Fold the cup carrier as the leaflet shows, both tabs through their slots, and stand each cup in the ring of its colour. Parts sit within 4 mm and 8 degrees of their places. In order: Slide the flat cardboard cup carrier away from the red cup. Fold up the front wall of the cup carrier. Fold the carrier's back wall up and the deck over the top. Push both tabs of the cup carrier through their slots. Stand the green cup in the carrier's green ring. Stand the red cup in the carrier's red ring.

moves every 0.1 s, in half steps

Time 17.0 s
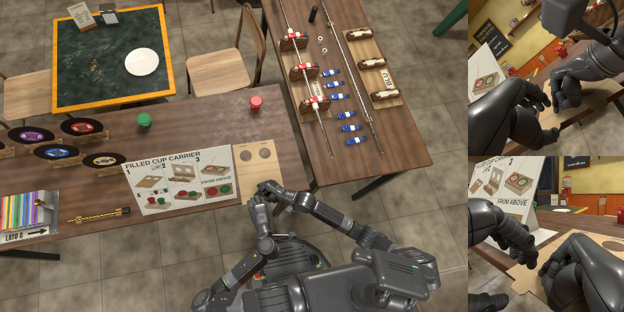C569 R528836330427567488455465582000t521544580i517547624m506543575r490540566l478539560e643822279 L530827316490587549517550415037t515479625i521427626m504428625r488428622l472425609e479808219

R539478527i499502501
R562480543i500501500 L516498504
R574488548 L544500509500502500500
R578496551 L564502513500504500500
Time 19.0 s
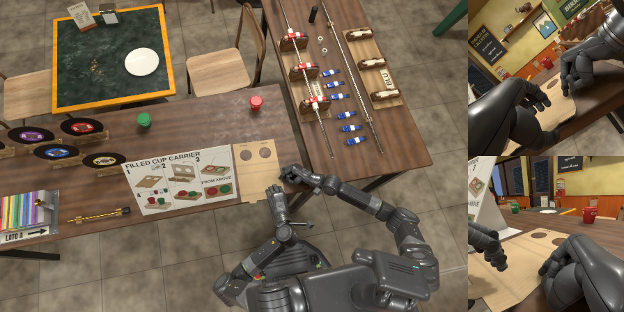C569 R557836349426566489456464582000t521544580i517549625m506543575r490540566l478539560e670807295 L550829329492586550513551415040t514482625i521427626m504428625r488428622l472425609e497820234

L495468535502500499500t501495499
L494476539t501494499
Ri500496498 L493484541502500499500t501493499
Ri500494498 L495494541t502493499
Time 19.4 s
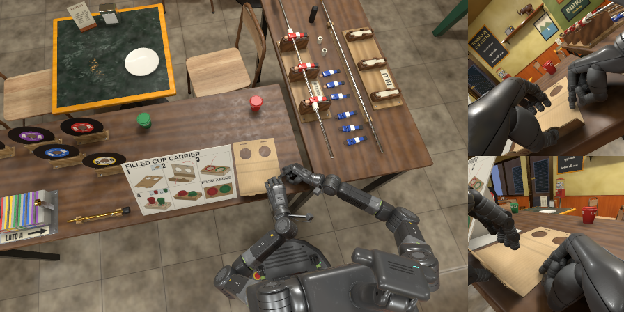C569 R557836350426566489456464582000t521544580i517553626m506543575r490540566l478539560e670807295 L548825336492586551513552415038t514481624i521427626m504428625r488428622l472425609e498819240

L494506539t502493500e499494525
Ri502489496 L493514535502500501500t502494500e498496521
L493520529t502495500e499498513
L496522522
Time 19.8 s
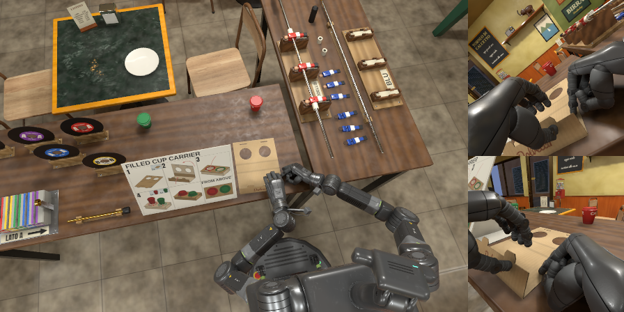C569 R557836350426566489456464582000t521544580i517550625m506543575r490540566l478539560e670808295 L547827342492585552513553416032t515475624i521427626m504428625r488428622l472425609e498819244

Ri501492497 L497520518t501500500
Ri501492497 L497510511
L498488507498500499500t501502501
Ri501491496 L490462507493500498500t501503501
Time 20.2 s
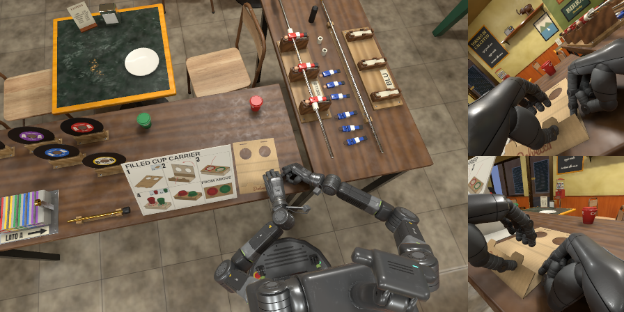C569 R557836350426566489456464582000t521544580i517550625m506543575r490540566l478539560e669807295 L547826344492586551513552415034t516477624i521427626m504428625r488428622l472425609e498818245

Ri501490496 L478440510487500497500
Ri501489496 L469444529479500498500t500501500
Ri501493497 L469468559470500496500e494464583
R500506494i502490496 L471490583465500495500t499500500e504458596
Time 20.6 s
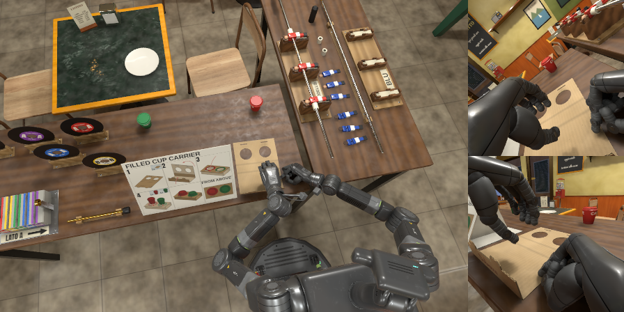C569 R556836350426566489456464582000t521544580i518545623m506543575r490540566l478539560e669807295 L541818352495593537514537408036t516478625i521427626m504428625r488428622l472425609e496814256

R501496496498502499500i502491496 L472496593463500496500t499500500
R499484498499508498500i502492496 L474500594465500495500t499503500i500497500m500497500r500497500l500497500
R498474507500516500500 L481504597467500495500
R496476524500524500500i499501500 L489512596474500495500r500497500
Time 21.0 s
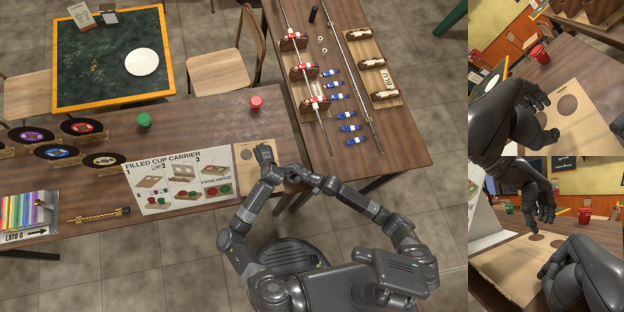C569 R556833351426567494462465585000t520542581i518541622m506543575r490540566l478539560e667812290 L537820370498599513515513402041t515481625i521425626m504425625r488425622l472423609e500804275

R494486545500532500500i499504501 L496518599481500497500
R490498555500536500500i499503501 L502528597483500498500
R493510550500536500500i499505502 L504538590485500498500
R496518532500528500500i499504502 L505542569489498499500
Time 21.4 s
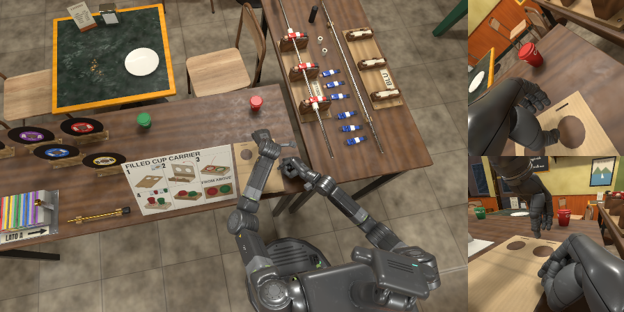C569 R555834362426567511482466592000t521544580i518546624m506543575r490540566l478539560e653820281 L537826389501600500515500401042t515481625i521424626m504425625r488424622l472422609e511794291

R499524513501516498500i500502501 L502540539
R499520502i500501501 L502528514
R499514498 L501514502
R499512496500500500500 L499504498
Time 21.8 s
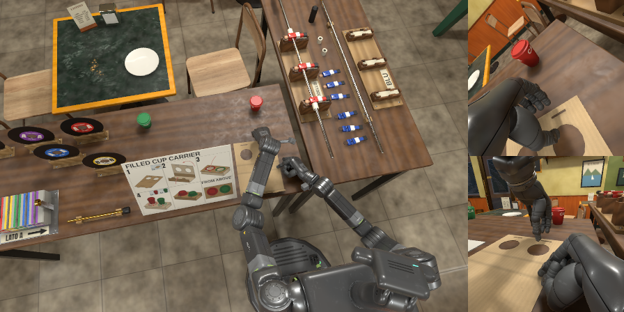C569 R555836363427567515486464592000t521544580i518547624m506543575r490540566l478539560e648822278 L537830392500600500516500401042t515481625i521424626m504425625r488424622l472422609e515791294

hold
Ri499502501
hold
hold
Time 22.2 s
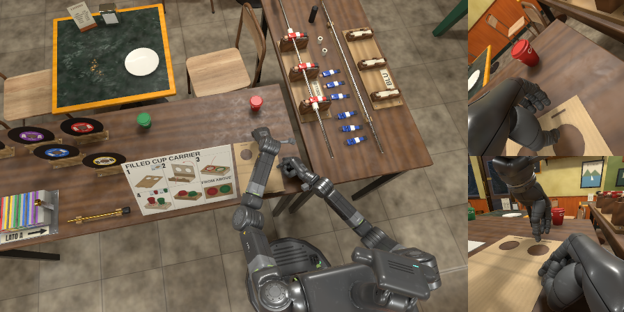C569 R555836363426566515487464592000t521544580i517548624m506543575r490540566l478539560e648822277 L537831392500600500516500401042t515481625i521424626m504425625r488424622l472422609e515791294

hold
Ri499501500
hold
L498500501
Ri499503501
hold
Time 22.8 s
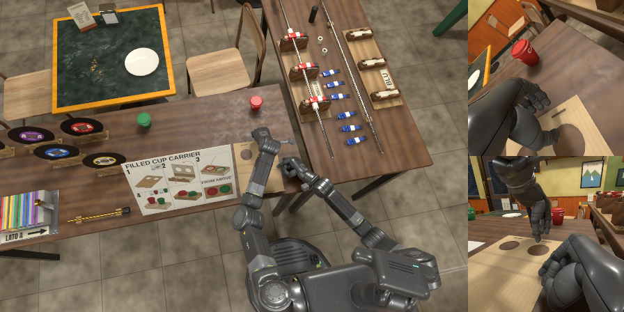C569 R555836363426566515487464592000t521544580i517548624m506543575r490540566l478539560e648822277 L537831392500600500516500401042t515481625i521424626m504425625r488424622l472422609e515791294

hold
Ri499502501 L503506503500504500500
Ri499501500 L505514505500506500500
Ri499500500 L505518505
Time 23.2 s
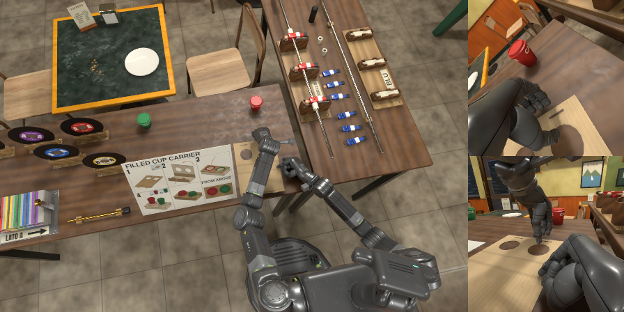C569 R555836363426566515487464592000t521544580i517548624m506543575r490540566l478539560e648822277 L538833393500600500513500401042t515481625i521424626m504425625r488424622l472422609e516791294

L503516503
R499512498i499502501 L500516500
Ri499501500 L500512500
hold
